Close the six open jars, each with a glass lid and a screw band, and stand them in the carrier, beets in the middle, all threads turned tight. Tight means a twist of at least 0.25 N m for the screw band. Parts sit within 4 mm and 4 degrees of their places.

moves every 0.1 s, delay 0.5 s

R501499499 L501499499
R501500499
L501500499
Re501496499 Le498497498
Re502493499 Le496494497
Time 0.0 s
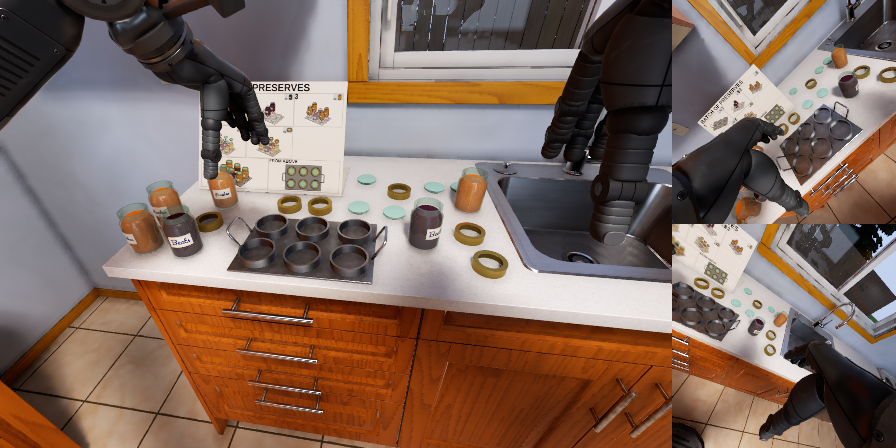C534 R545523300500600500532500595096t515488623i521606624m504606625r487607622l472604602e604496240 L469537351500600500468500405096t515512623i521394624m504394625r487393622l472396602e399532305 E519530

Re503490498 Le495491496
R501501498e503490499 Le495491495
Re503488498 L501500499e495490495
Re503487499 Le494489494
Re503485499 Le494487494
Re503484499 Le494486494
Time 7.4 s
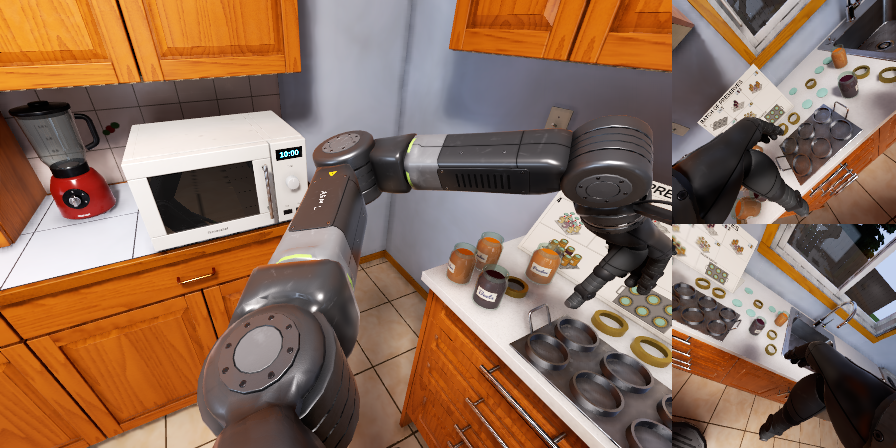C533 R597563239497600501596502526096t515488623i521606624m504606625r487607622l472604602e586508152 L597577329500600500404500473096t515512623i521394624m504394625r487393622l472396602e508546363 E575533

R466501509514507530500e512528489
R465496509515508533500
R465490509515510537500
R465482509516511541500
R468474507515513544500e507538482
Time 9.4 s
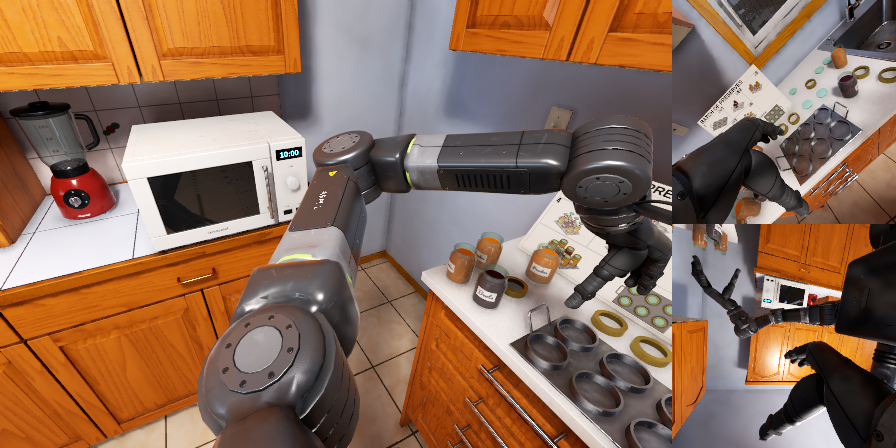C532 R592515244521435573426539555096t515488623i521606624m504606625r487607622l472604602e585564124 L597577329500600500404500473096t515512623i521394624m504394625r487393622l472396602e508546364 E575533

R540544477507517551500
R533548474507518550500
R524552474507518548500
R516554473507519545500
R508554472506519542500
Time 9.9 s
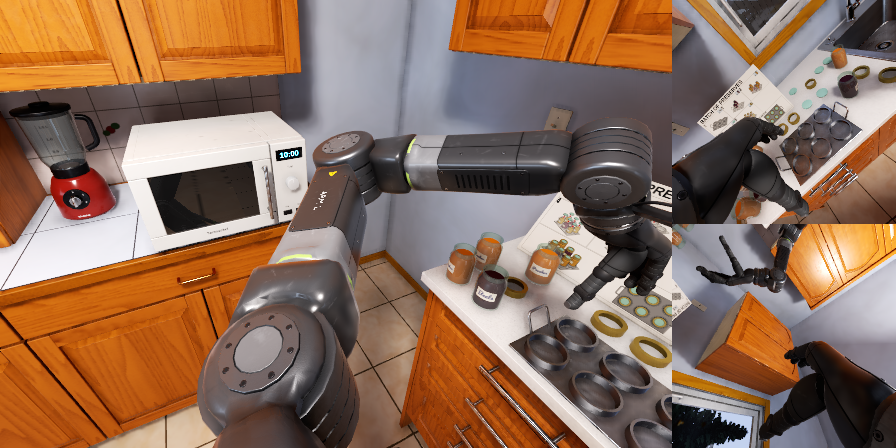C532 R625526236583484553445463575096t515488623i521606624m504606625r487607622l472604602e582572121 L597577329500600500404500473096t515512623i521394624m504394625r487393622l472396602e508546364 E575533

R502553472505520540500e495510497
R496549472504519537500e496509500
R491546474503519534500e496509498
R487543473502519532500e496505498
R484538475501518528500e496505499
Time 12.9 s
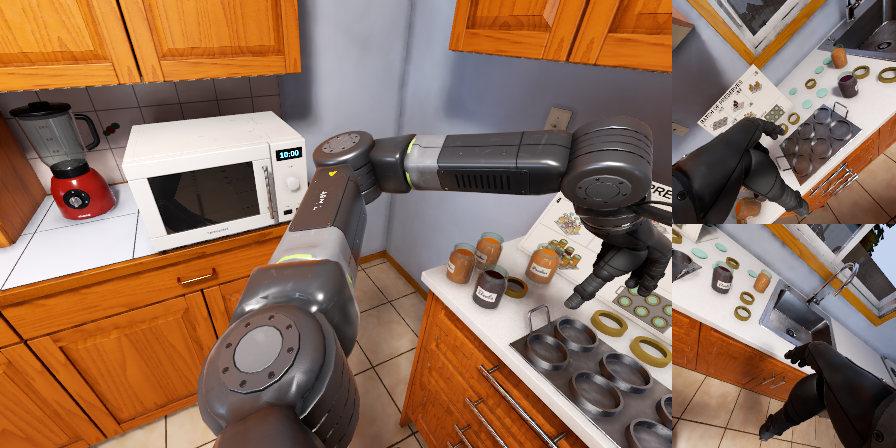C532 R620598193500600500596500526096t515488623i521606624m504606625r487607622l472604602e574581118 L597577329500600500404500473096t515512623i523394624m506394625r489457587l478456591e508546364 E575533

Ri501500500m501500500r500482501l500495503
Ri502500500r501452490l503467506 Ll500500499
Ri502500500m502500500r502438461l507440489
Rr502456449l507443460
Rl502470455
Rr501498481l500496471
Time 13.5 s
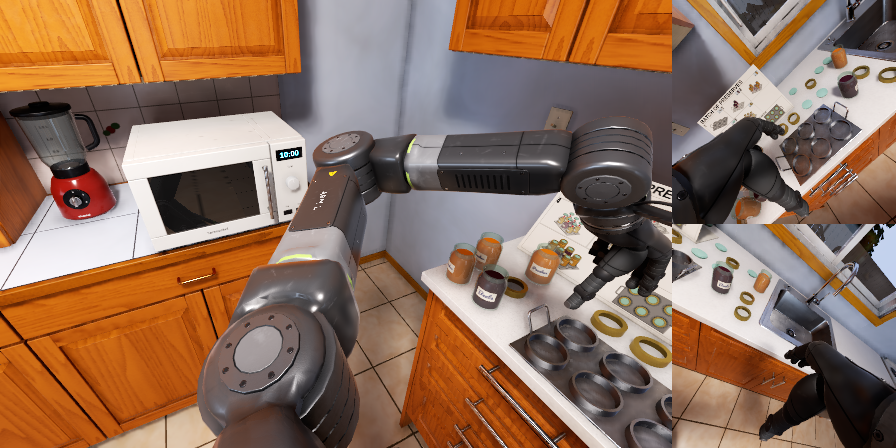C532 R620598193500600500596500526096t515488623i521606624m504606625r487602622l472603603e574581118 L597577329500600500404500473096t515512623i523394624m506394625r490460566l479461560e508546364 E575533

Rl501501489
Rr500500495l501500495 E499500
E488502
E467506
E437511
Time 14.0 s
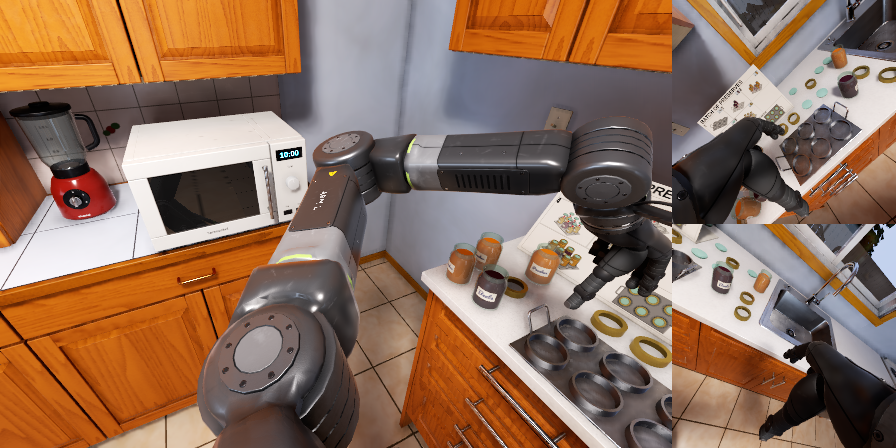C532 R620598193500600500596500526096t515488623i523606624m506606625r490540571l478539564e575581118 L597577329500600500404500473096t515512623i523394624m506394625r490460566l478461560e508546364 E575533

E406517
E377522
E355526
E339528
E332529
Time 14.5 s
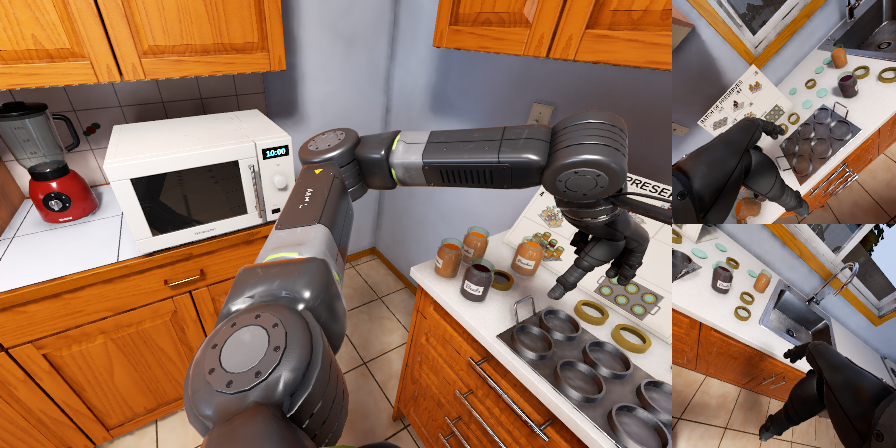C534 R623597206500600500593500536096t515488623i523606624m506606625r490540566l479539559e586581126 L587577339500600500407500464096t515512623i523394624m506394625r490460566l478461560e494546364 E569534

E332529
E341528
E358525
E381521
E410516
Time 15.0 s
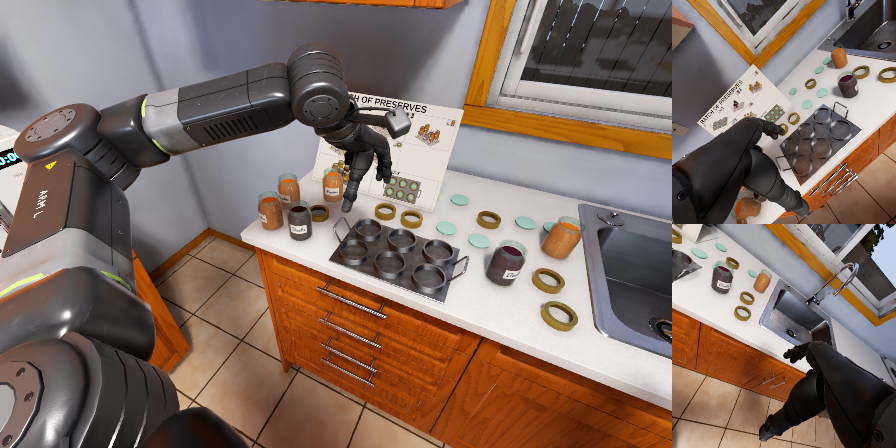C541 R608594292500600500545500589096t515488623i523606624m506606625r490540566l479539559e634578208 L492574367500600500455500411096t515512623i523394624m506394625r490460566l478461560e406543324 E527541

E443510
hold
hold
hold
hold
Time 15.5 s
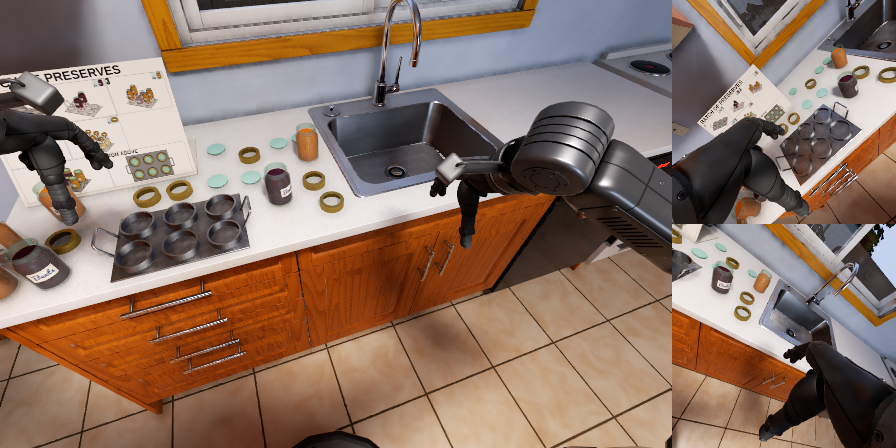C548 R541592347500600500475500597096t515488623i523606624m506606625r490540566l479539559e616576301 L404571327500600500525500403096t515512623i523394624m506394625r490460566l478461560e368541238 E486549

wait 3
B503503504
B510510512
B520518523
B528526533
B536534542
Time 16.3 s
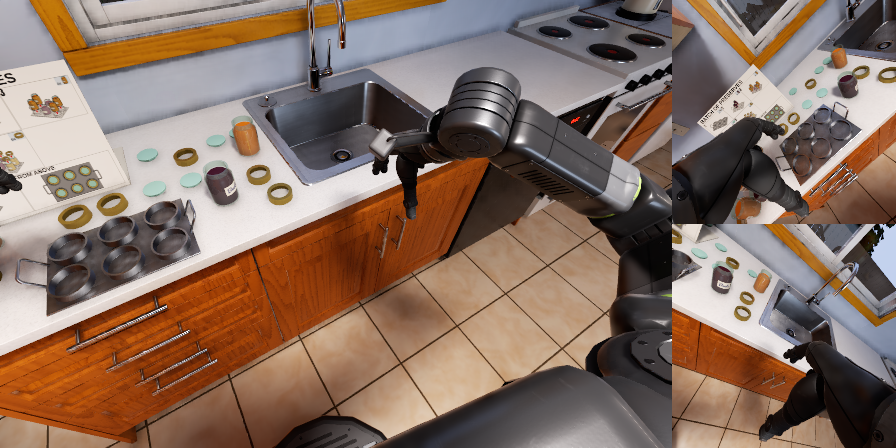C549 R529592351500600500465500594096t515488623i523606624m506606625r490540566l479539559e608575312 L395571317500600500535500406096t515512623i523394624m506394625r490460566l478461560e368540225 E480550

B541540549
B546545555
B548548559
B549549560
B548548559
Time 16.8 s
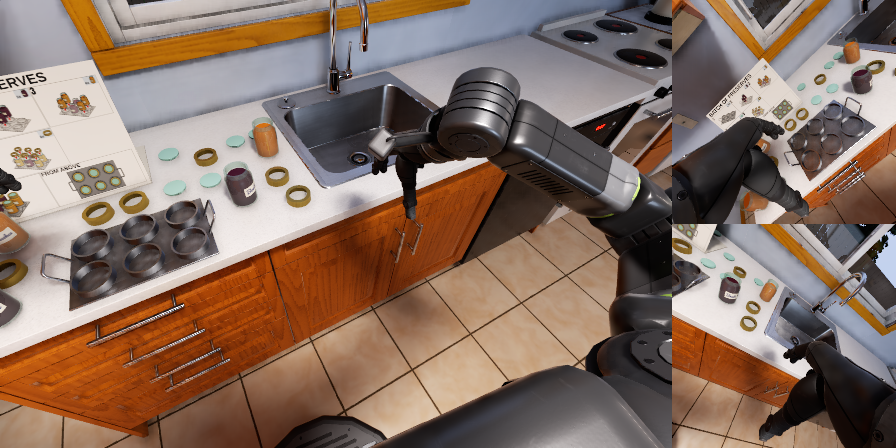C549 R528592351500600500465500594096t515488623i523606624m506606625r490540566l479539559e602576317 L394571317500600500535500406096t515512623i523394624m506394625r490460566l478461560e364540224 E480550

B546547557
B543543552
B538537545
B531529537
L504497498 B523522528
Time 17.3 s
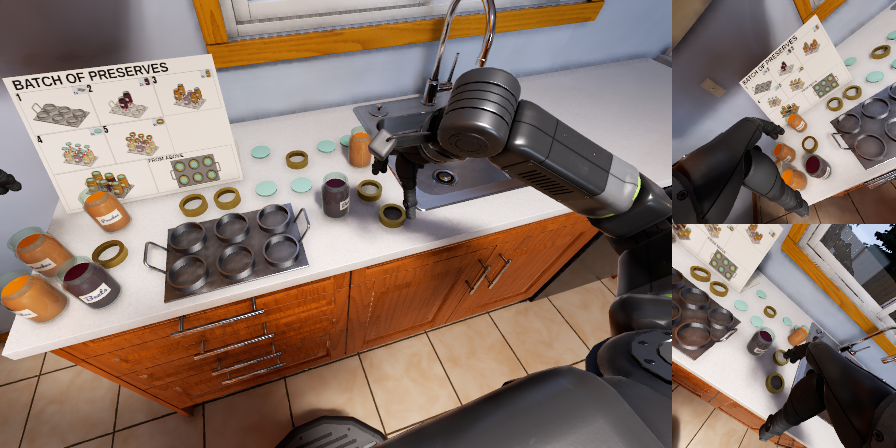C549 R529592351500600500465500594096t515488623i523606624m506606625r490540566l479539559e608575312 L395571317500600500535500406096t515512623i523394624m506394625r490460566l478461560e368540224 E480550

B514513517
hold
hold
hold
hold
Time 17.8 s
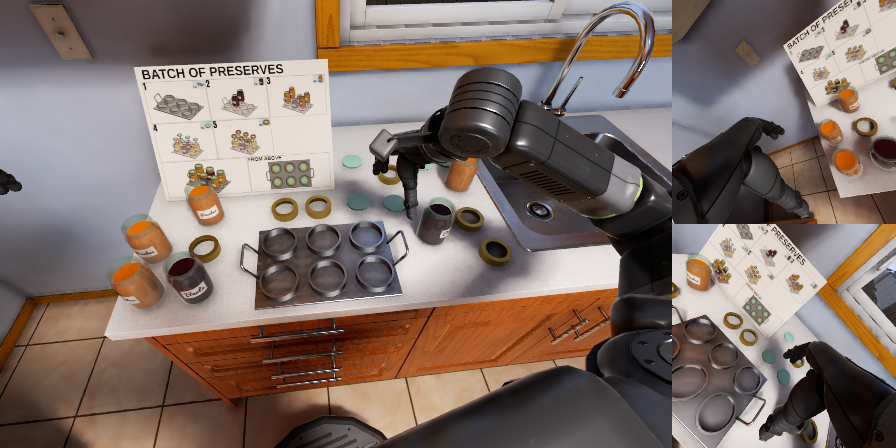C549 R529592350501600500465501594096t515488623i523606624m506606625r490540566l479539559e609575313 L396572316501600500535500406096t515512623i523394624m506394625r490460566l478461560e369540223 E480550

hold
hold
hold
hold
hold
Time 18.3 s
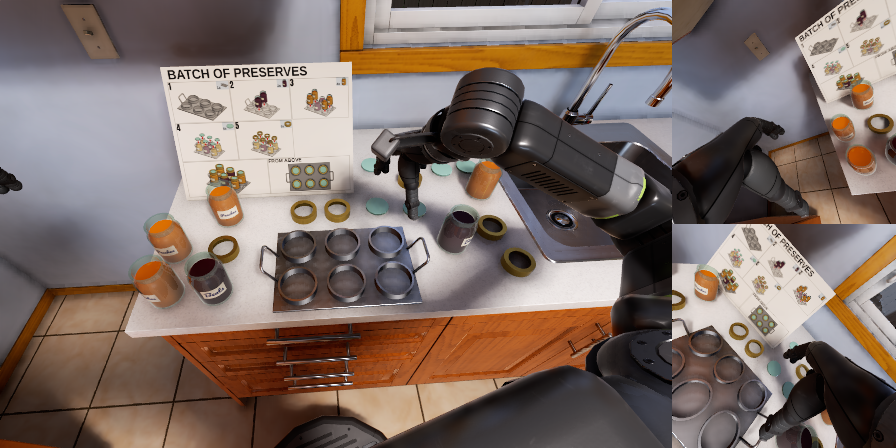C549 R529592351500600500465500594096t515488623i523606624m506606625r490540566l479539559e607575313 L395571317500600500535500406096t515512623i523394624m506394625r490460566l478461560e368540225 E480550

R502500500i500498501 L502499499i501502501
R504504504500498500500t500501500i500496501m500499500 L505505501500502500500t500495501i501506501m500505500
R507510510500496500500t500508502i500493502m500496500r500500499l500500499 L509512503500506500500i500506501
R513519517500492500500t500502501i501499501m500498500r500500501l501500500 L516521505500511500500t500496501m500505500
R518527524500489500500t500502501m500497500r500500501 L521526506500515500500t500495501m500501500
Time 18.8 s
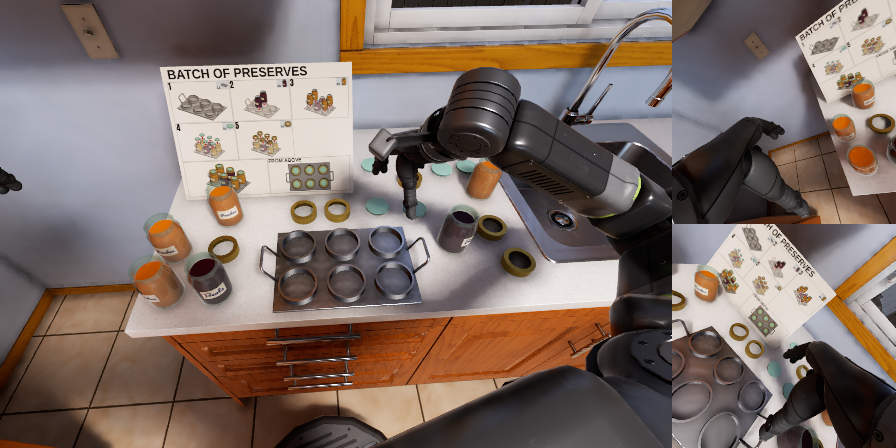C549 R529592351500600500465500594096t515488623i523606624m506606625r490540566l479539559e608575312 L395571317500600500535500406096t515512623i523394624m506394625r490460566l478461560e369540225 E480550

R521532529500487500500l500500501 L524531507500517500500t500498500m500502500
R523535532500486501500 L525532507500518500500t500499500
R523536532501486501500 L525533507500519500500
R524537532501486500500 L524534507501519500500
R522537531501486500500 L523534507501519500500
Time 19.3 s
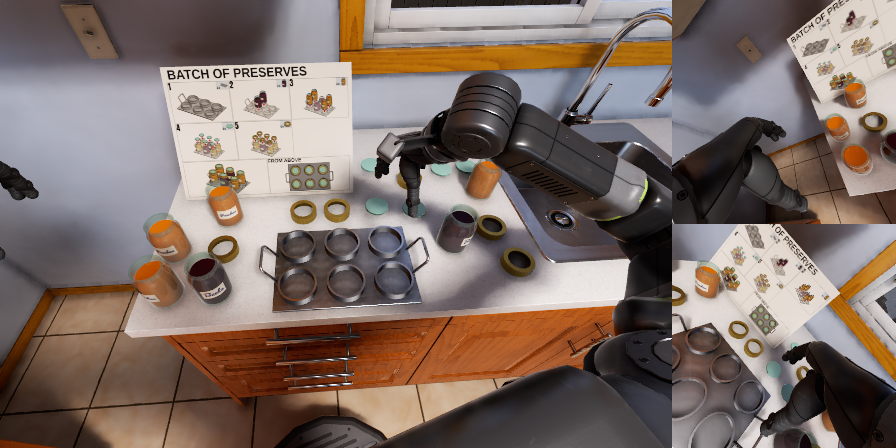C549 R532597356500600500458500591096t515492624i524602626m506604625r490540566l479539559e614574307 L399577318500600500525500403092t515507624i524401625m506399625r490460566l478461560e369543226 E480550

R521537530500486500500 L522534507500518500500e502508514
R518534526501487500500 L520532506500518500500
R515529521501488500500 L516529505500516500500
R509522512501490500500 L510522503501512499500
R505515506501494500500 L506516501501508499500
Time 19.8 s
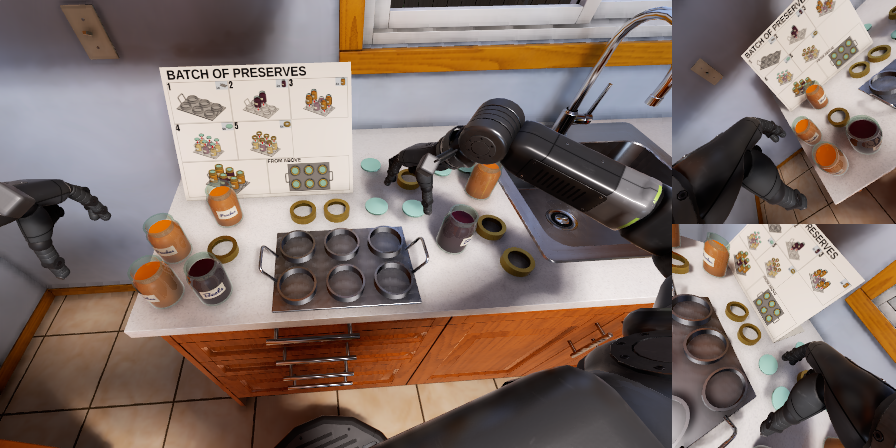C549 R543615371500600500438501579095t515492624i524601626m506602625r490540567l478539560e617575302 L411594322500600500494500400090t515506624i523401625m506400625r490460566l478461560e369549231 E480550

R501507501500497500500 L502508499
hold
L500499498500500500500
hold
R500499499 L500499499
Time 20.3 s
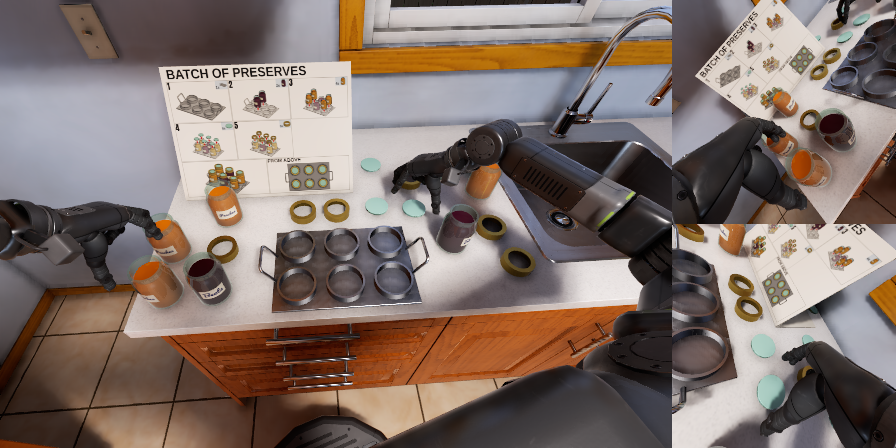C549 R550630382500600500424500565095t515492624i524601626m506602625r490540567l478539560e613580304 L419608325500600500468500405090t515506624i523401625m506400625r490460566l478461560e370552235 E480550

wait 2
R500498498 L499498499
hold
L499498498
R500498499
hold
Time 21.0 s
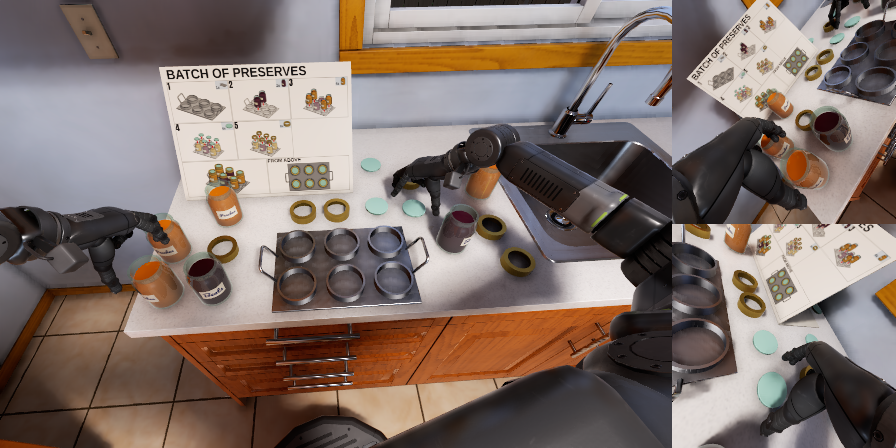C549 R550631382500600500423500564095t515492624i524601626m506602625r490540567l478539560e613581304 L420609325500600500466500406090t515506624i523401625m506400625r490460566l478461560e370553236 E480550

L500499499
L500504499t500494500i500505500m500506500
L500512499t500488500i500511500m500511500
L500517498t500488500i500511500m500512500
L500516498t500489500i500511500m500512500
L500511499t500488500i500511500m500512500
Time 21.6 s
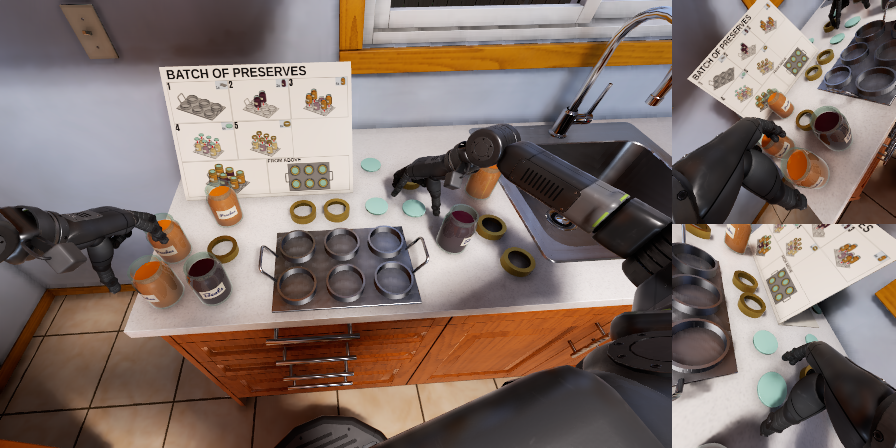C549 R550631382500600500423500564095t515492624i524601626m506602625r490540567l478539560e613581304 L419609325500600500466500406090t515506624i523401625m506400625r490460566l478461560e370553236 E480550

Lt500489500i500511500m500512500
Lt500490500i500511500m500511500
Lt500495499i500501499m500502499
Lt501481497i499506499m500507497r500500497l501500498
L499500498t502468493i499513498m500513496
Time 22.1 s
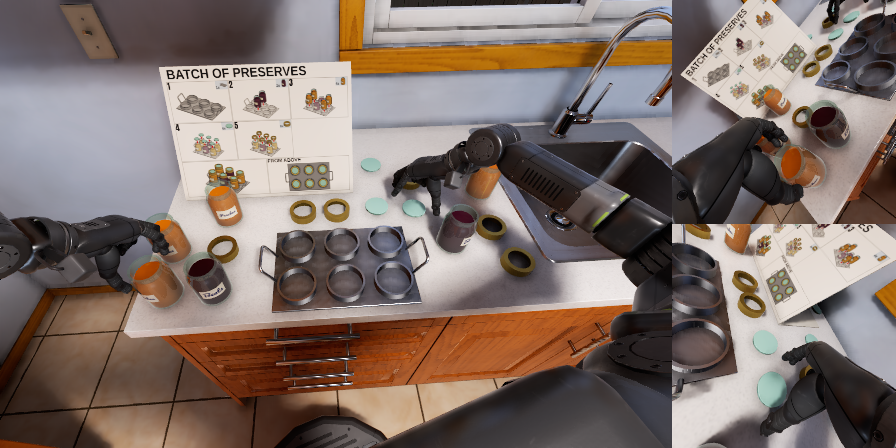C549 R550631382500600500423500564095t515492624i524601626m506602625r490540567l478539560e613581304 L419615325500600500466500406061t515491625i523415626m506416625r490460566l478461560e370555236 E480550

L499495498t502467492i499516497m500516495r500500497l501500497
L499486499t503466491i498519497m500519495r500500497
L500472500i498520497l501500498
L502457500501501500500i498519497r500500497l500500498
L507448500l500500498e500479503
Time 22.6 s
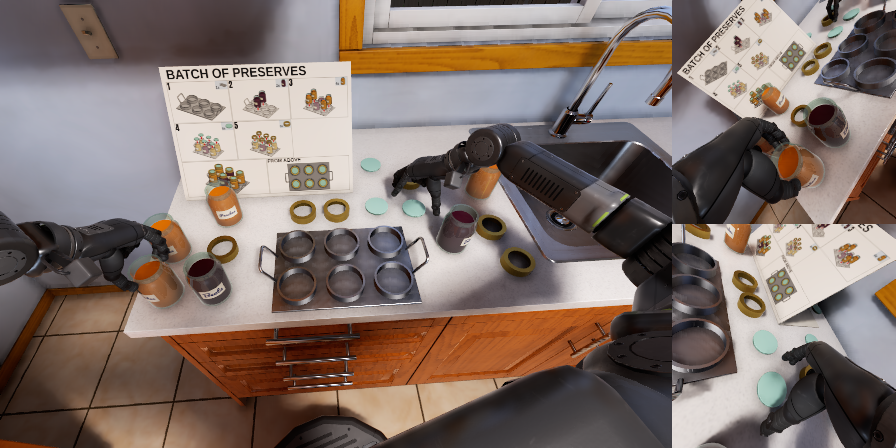C549 R550631382500600500423500564095t515492624i524601626m506602625r490540567l478539560e613581304 L419616325500600500466500406050t515485624i524420625m506420625r490460564l479461558e370555236 E480550

L513444502500502500500t502465490r500499497l500500498e503477510
L524449506500502500500e506479520
L536459510500502500500r500499498l500499498e510483530
L547473512500502500500e515485539
L553486513500503500500t503465491r500499498l500499498e518489542
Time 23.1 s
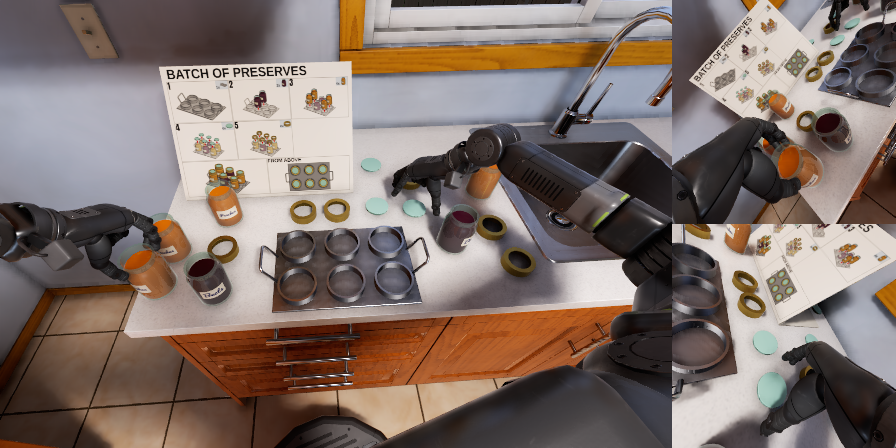C549 R551631382500600500423500564095t515492624i524601626m506602625r490540567l478539560e613581304 L420602325500600500466500406049t516485625i524421626m506422625r490460560l479460555e370551236 E480550

L556497514e522493545
L556506514500502500500e525497545
L555508513500502500500r499499499l500499499e529500545
L555510513500502500500e531501543
L555510514500502500500e536503543
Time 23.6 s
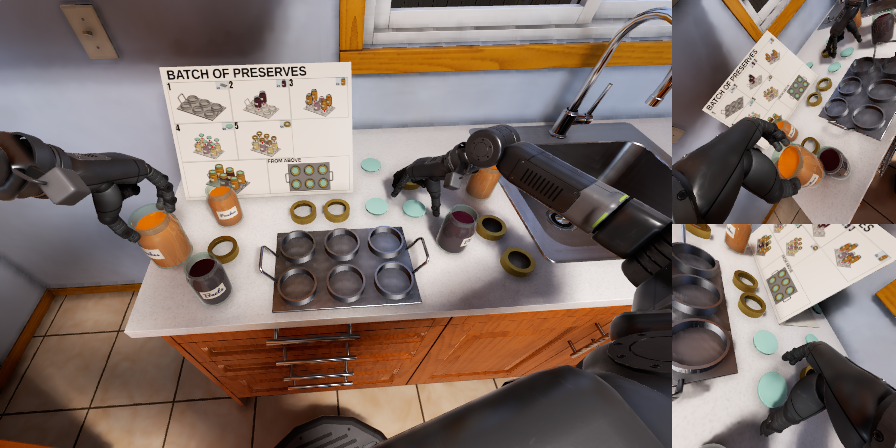C549 R551631382500600500423500564095t515492624i524601626m506602625r490540567l478539560e613581304 L438586330500600500462500407049t515485624i524421626m506421625r490459557l478459552e375542250 E480550

L555509514501502499500e537502539
L554509513501502499500e539505536
L554509513501502499500e541504533
L555509514501502500500e545506532
L555509514501502500500e548504529
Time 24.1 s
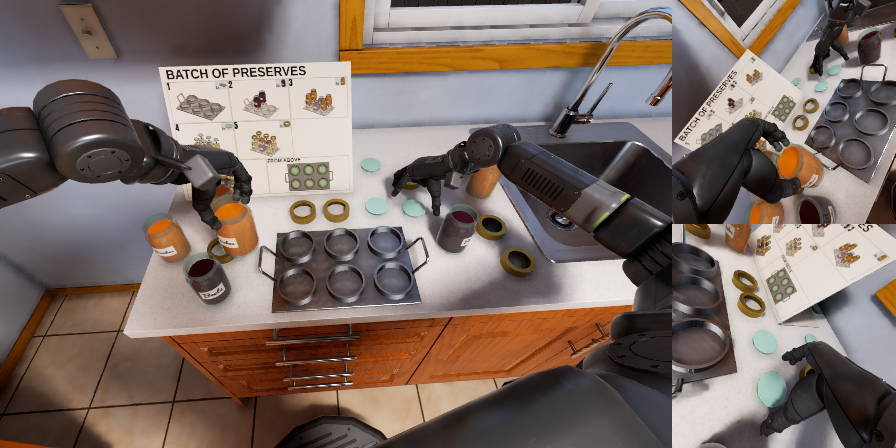C549 R550631382500600500423500564095t515492624i524601626m506602625r490540567l478539560e613581303 L466590338499600499459499409049t515485624i524421626m506422625r490458556l478458551e390542272 E480550

L554508513500502500500
L555510513500503500500
L554510513
L554510514501502499500
L549511512501502499500
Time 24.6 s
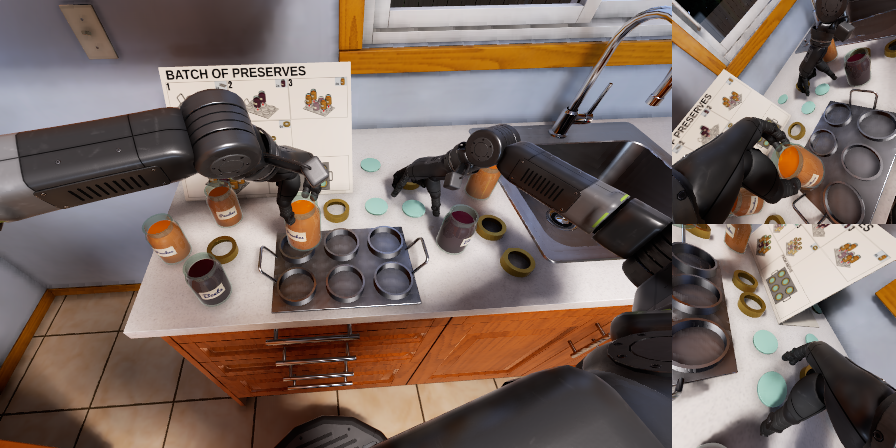C549 R550631382500600500423500564095t515492624i524601626m506602625r490540567l478539560e613581303 L493596345500600500456500410049t515485624i524421626m506422625r490458556l478458551e410544289 E480550

L543512511501502500500
L532512508501502500500e536518503
L519511504
L508508501
hold
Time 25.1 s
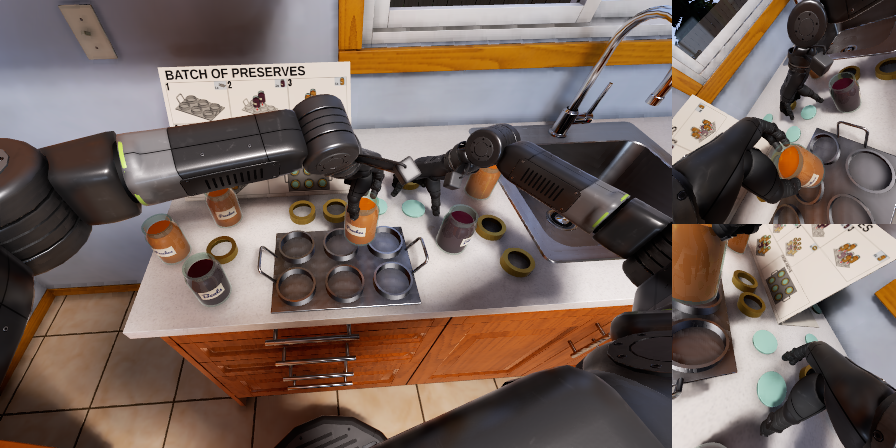C549 R550631382500600500423500564095t515492624i524601626m506602625r490540567l478539560e612581303 L520602353500600499452499412049t516485624i524421626m506422625r490458556l478458551e435549298 E480550

hold
hold
hold
L499500498
L498502498
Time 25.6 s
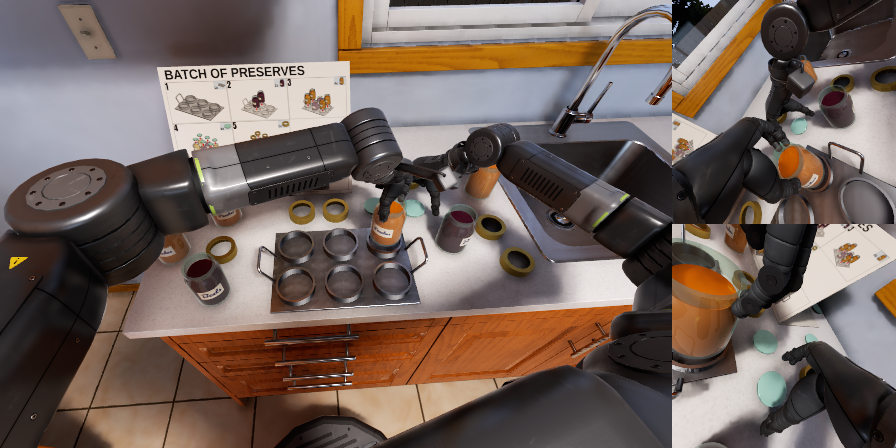C549 R550631382500600500423500564095t515492624i524601626m506602625r490540567l478539560e612581303 L529607355500600500451500413049t516485624i524421626m506422625r490458556l478458551e446555298 E480550

L497505497
L498506498
L499509498
L500511499e503514498
L500511498e504518498
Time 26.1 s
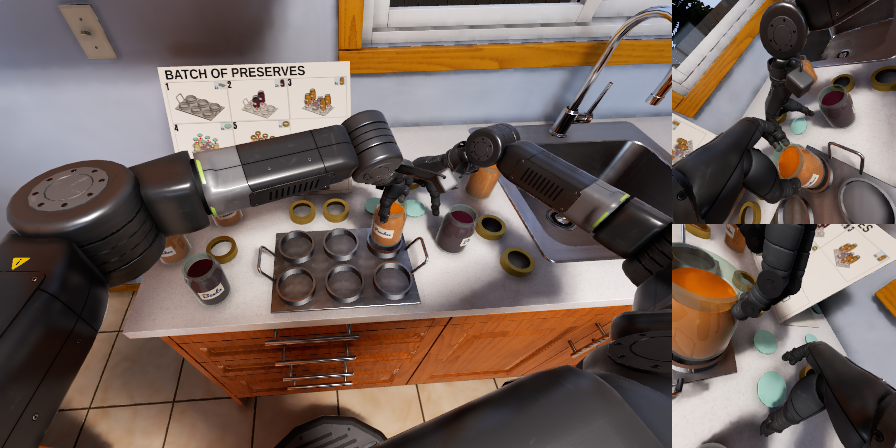C549 R550631382499600500423500564095t515492624i524601626m506602625r490540567l478539560e612581303 L529608355500600500451500413049t516485624i524421626m506422625r490458556l478458551e446555298 E480550

L500509498e504516498
L499504498
hold
hold
hold
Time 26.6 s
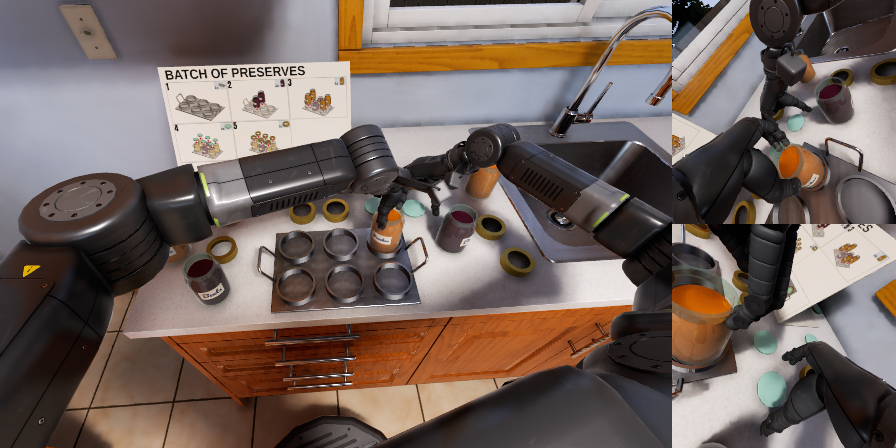C549 R550631382500600500423500564095t515492624i524601626m506602625r490540567l478539560e612581303 L529614355500600500451500413049t516485624i524421626m506422625r490458556l478458551e446561298 E480550

R499505498501500499500t500506500i500498499m500494500 Lt501482497i499509499m500509498
R498511497t500511500i500492499m500489500 Lt500499500i500500501m500501500
R498513497t500511500m500488500 Lt500501500i500499500m500499500
R499509498t500511500i500495498m500488500 L499500498500500499500t500501500i500499500m500499500
R499504499t500512500i500494499m500488500 L499499498499498497500t500501500i500498500m500498500
R499501499t500512500i500488500m500488500 L498497499498496495500t500502500i500498500m500498500
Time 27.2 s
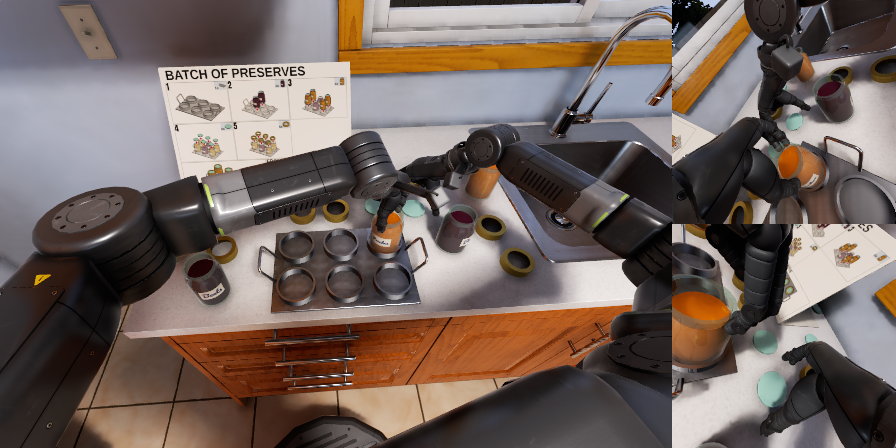C549 R550632382500600500423500564092t515493625i524600626m506601625r490540567l478539560e612581303 L529615355500600500451500413049t515486624i524421626m506421625r490458556l478458551e446563298 E480550

Rt500511500i500487500m500488500 L498495499496493492500t500509500i500492500m500492500r500500503l500501503
R500500498t500510500i500488500m500495500 L497495500494490488500t500512500i500488500m500487500r500501503
Rt500503499i500499500r500500499 L496499500493488486500t500514500i500485500m500484500r500502507l501502506
Rt501517498i499495500m500492498r500500497l501500498 L496501499494487485500i500491500m500491500r500500504l501501503
Rt502529493i498489498m500485495l501500497 L497503498495487485500t500504500i500497499r500501503l500500503
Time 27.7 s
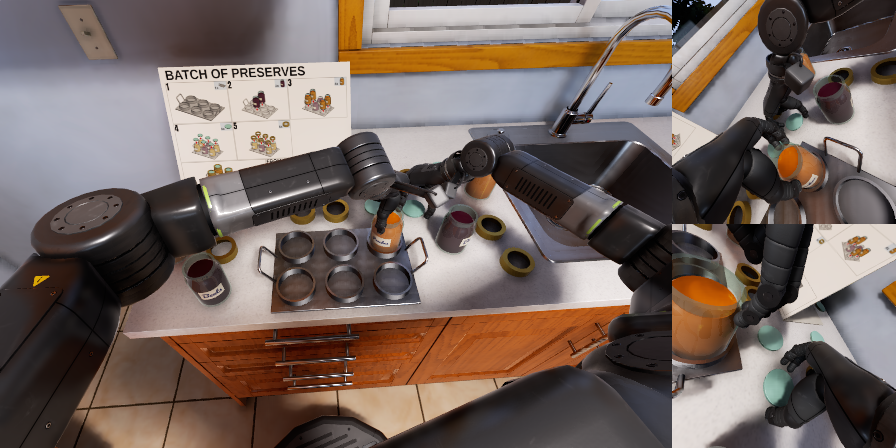C549 R549636382500600501423500564058t515511625i524586625m506582625r490540567l478539560e612583303 L529615355503600499453501412055t515488625i524418626m506418625r490458556l478458551e445563298 E480550

Rt502533492i498486498m500484495r500500497 L497503498496487484500r500500502l500500502
Rt503535491i499482497m500480495r500500497l501500497 L496504499496487484500e486515494
R500499499r500500497 L496503499497487484500r500500502e486507496
R500493499t502534491r500500497l501501498 L496504498498488484500r500500502l501500501e486511494
R499484498m500480494r500500497l500500498 L497504497499488484500e488519491
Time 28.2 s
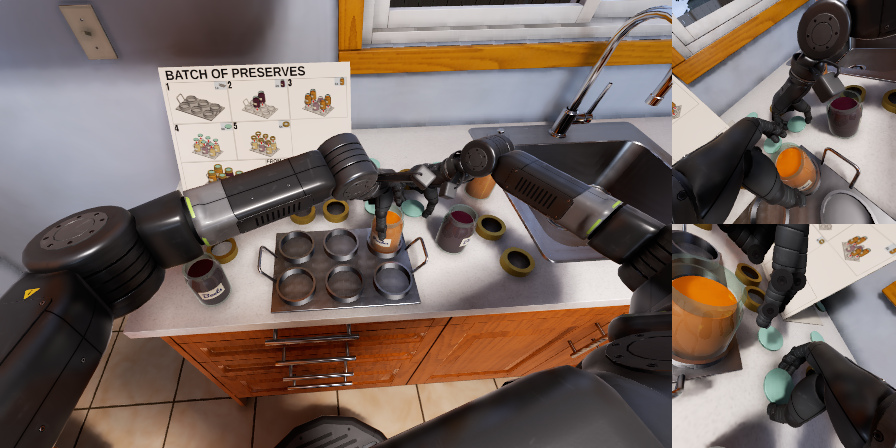C549 R550636382500600501423500564049t515515624i524579625m506578625r490540564l479539558e612583303 L529614355527596492471500404087t515504625i524402626m506402626r490459562l478460556e439570296 E480550

R498470497500503500500 L497504497499487484500r500500502l501500501e490523489
R495460494500506500500r500501497l500500498 L497503497499487484500e491523488
R491454488500511500500 L497504497500488484500l500501501e493524487
R485454480500514500500 L498505497501488484500e495528485
R479458473500516500500t503533491i497485497m499482494r500501499l500501499 L498505497502487484500e499534481
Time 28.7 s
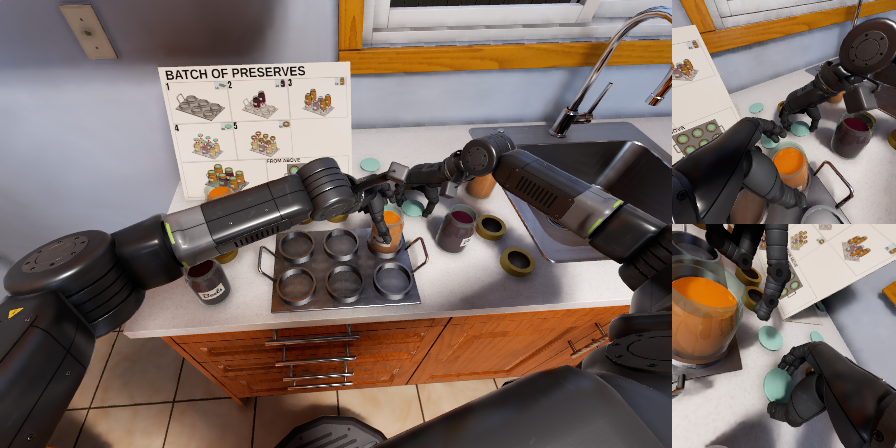C549 R550635381500600500423500564048t515515625i525578625m506577626r490540561l479540555e612582303 L529616355550586495490501400086t515504625i524403625m506402626r490459565l478460558e433575293 E480550

R474465467500516500500 L498505496503487484500e503539477
R471472463500517500500 L498505497503487484500e507541473
R471478462500517500500r499501499l500501499 L498505497504487484500e511540471
R472485465500516501500 L499505497505487484500
R477490471500515501500t502534491i499484497m500481494l500501499 L499505496506487484500
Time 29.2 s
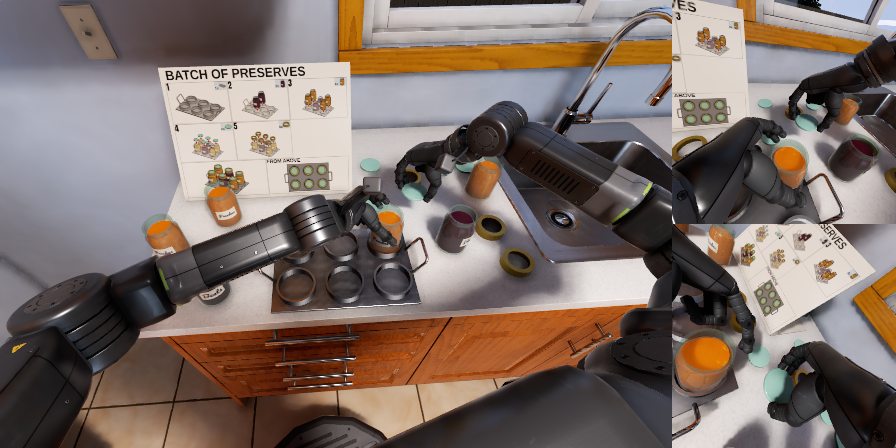C549 R545614375501600500436500577048t515515625i524578625m506577626r490541557l479540552e616574303 L528618355573568510514500401086t515504625i524403625m506402626r490460566l478461560e428590285 E480550

R484499480499511500500 L499505497506487485500
R490503487499507500500 L499505497506488486500e525531467
R496504494 L500504498505490489500e519520477
L499504498504493493500e513512485
L499502498503496496500e508506491
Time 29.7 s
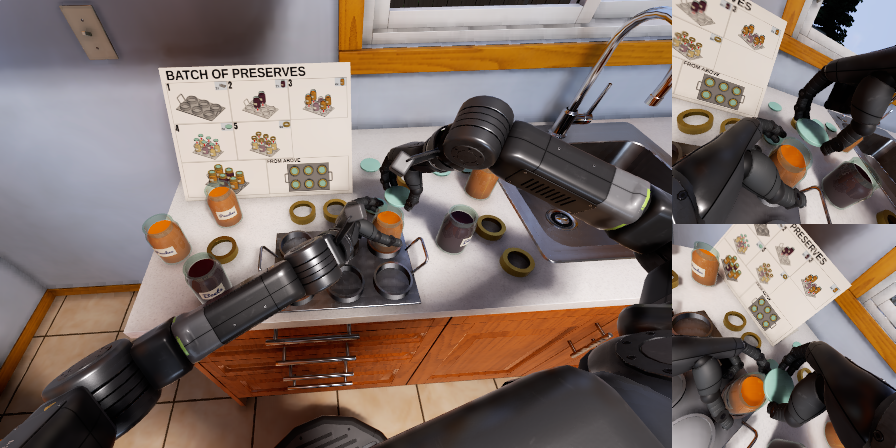C549 R532605359500600501459499591048t516515624i524578625m505577625r490542556l478541551e612577306 L528620355584545532535500406086t515504625i524403625m506402626r490460566l478461560e433610271 E480550

L499500499
Rt502533491i498485497m500482494r500501499
hold
hold
hold
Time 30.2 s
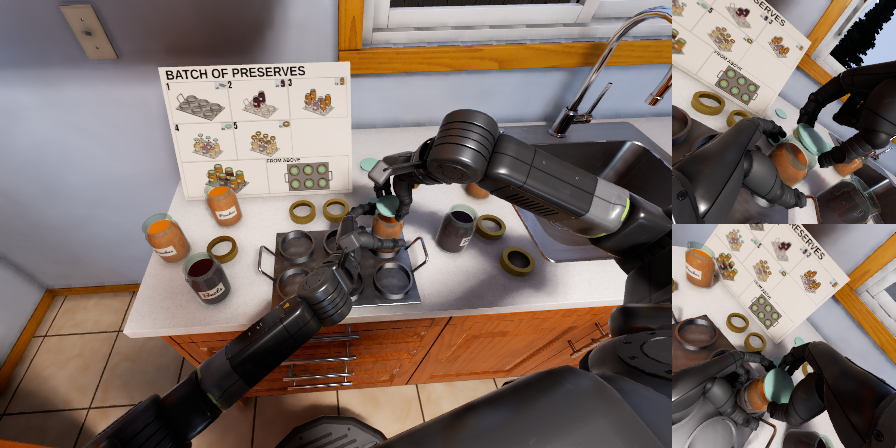C549 R529606355500600500465500594048t516515624i524578625m506577625r490542556l478542551e610579308 L528622355584528547549500413086t515504625i524403625m506402626r490460566l478461560e441620259 E480550

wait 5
R499502499
R500506500
R500509500
R500510499
R499508499
R499506499
R499504499
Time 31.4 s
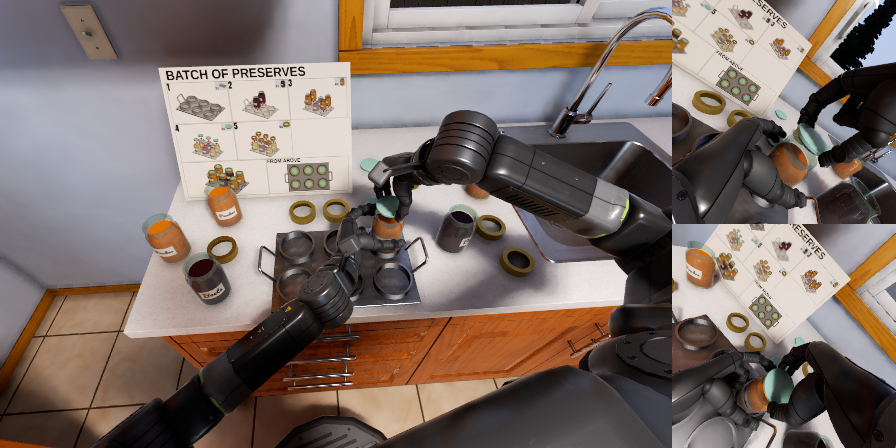C549 R530607356500600500465500594048t516515624i524578625m505577625r490543556l478542551e610579307 L528622355584527547549500413086t515504625i524403625m506402626r490460566l478461560e442620259 E480550

R499503499
hold
Rt501534491
hold
hold
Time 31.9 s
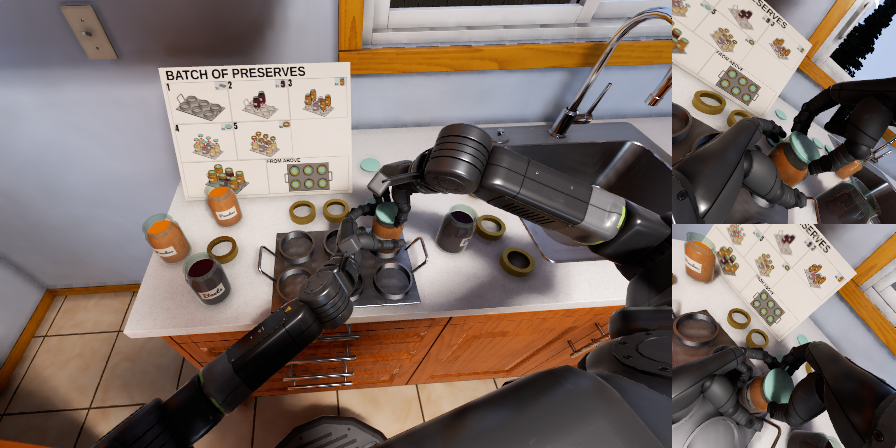C549 R530611356500600500465500594048t516515624i524578625m505577625r490543556l478542551e611581306 L528622355584527547549500413086t515504625i524403625m506402626r490460566l478461560e441620259 E480550

Rt500518497i499492499m500491498 L500499499t500495500i500506500m500505500
Rt501500500i500500501m500499500 Lt500490500i500512500m500511500e498498504
Rt500499500i500501500m500501500 Lt500489500i500513500m500512500
R499498499t500499500i500502500m500501500 Lt500490500i500512500m500512500
R499491499t500499500m500502500 Lt500490500i500511500m500512500
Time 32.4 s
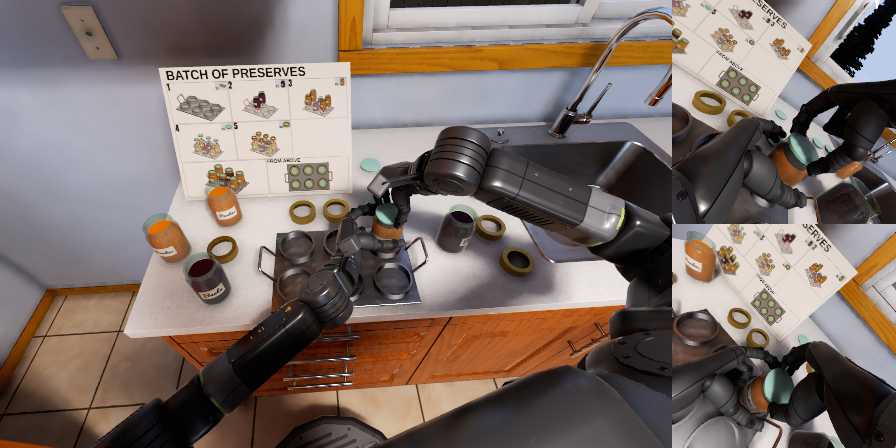C549 R530612356500600500465500594048t515515624i524578625m505577625r490543556l478542551e611581306 L528622355584527547549500413086t515504625i524403625m506402626r490460566l478461560e441620259 E480550

R501484499t500498500i500503500m500502500 Lt500501500i499501500m500500499
R510480497501496500500t500492500i500508500m500508500r500499504l500499503 L500498498t500488500i499505500m500504499r500500498l501499499
R521483494500492499500t500489500i500513500m500513500r500499503 Lt501473497i498511499m500510497r500500497l501500497
R534488492500487499500t500486500i500514500m501516500r500498507l501498506 Lt502464494i499517498m499516497
R542492490500483500500t500488500i500511500m501514500r500499504l501499503 Lr500500497l501500497
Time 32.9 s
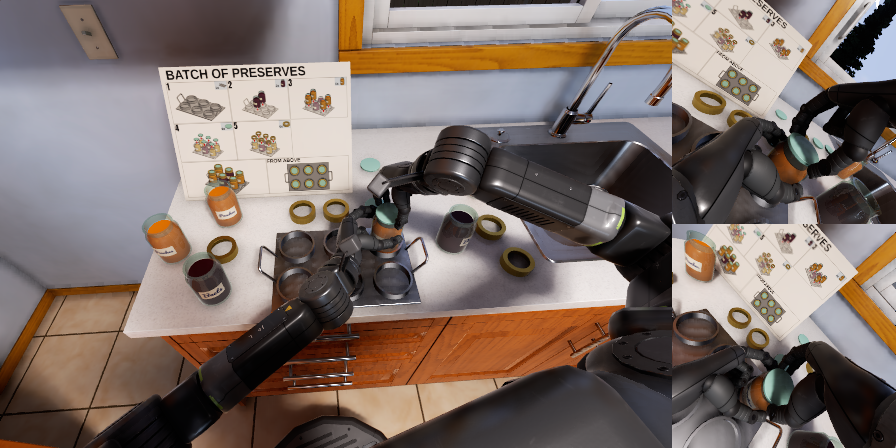C549 R530611356500600500465500594053t515512624i524580625m505579625r490543556l478542551e611580306 L528622355584527547549500413061t515493625i524417625m506416626r490460566l478461560e441619260 E480550

R546495489500480500500i500507500l500500503 Lt503465493i499520497m499518496r500500497
R547496489499479500500r500500502l500500502 Ll501499497
R547497490499480500500r500500502e512418460 Lm500518496r500500497
R546497491500481501500r500500502e504439464
R547498492501481501500r500500502l501500501e503467468 Lr500499497l500500498
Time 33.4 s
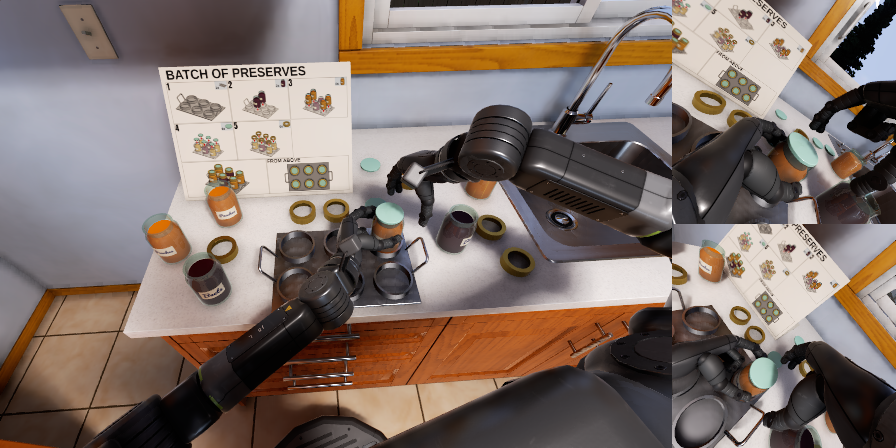C549 R542604353501600500450500587086t515496625i524597626m506597626r490541562l478540556e623565296 L528622355584527547549500413059t515490625i524417625m506416625r490460563l479461557e441619260 E480550

R547499491500480500500e505488472
R547501490500479500500l501500501e506501476
R546505490500479500500e504505485 Lr500499498l500499499
R544512491500479500500
R541518491500479500500r500499501
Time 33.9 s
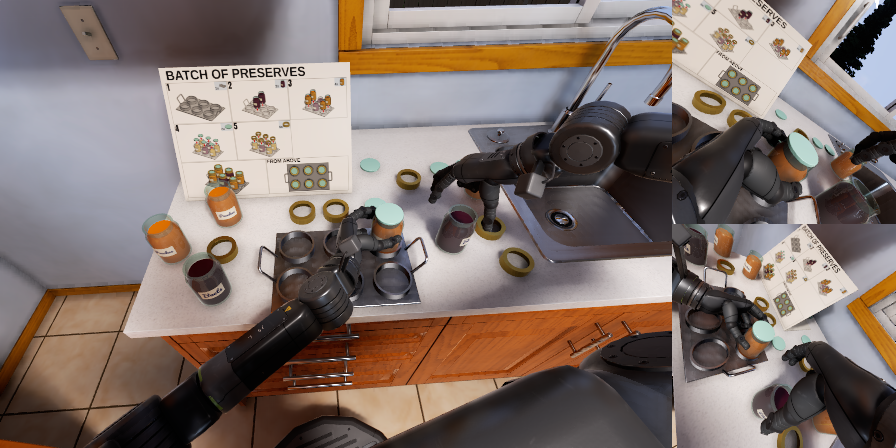C549 R565603349501600500424500565092t515493624i524600626m506601626r490541565l478540558e630531277 L528622355584527547549500413058t515491625i524417625m506417625r490460559l479460554e441619260 E480550

R535528492499479500500 Lr499499499l500499499
R530535494500479499500
R519539496500479499500
R512539497500480499500
R505532498500485499500
